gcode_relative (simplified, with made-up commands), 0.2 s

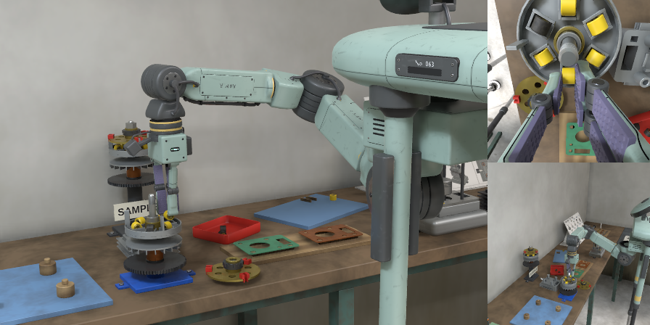R 577 296 951, -1 0 -100, 99 -10 -1, 13. Base. Camera -822 1003 1377, 83 -52 -21, -54 -84 -3

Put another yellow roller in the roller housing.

G91 G1 X0.1 Y-0.3 Z-7.5 A0.0 B0.0 C0.0 S7.3
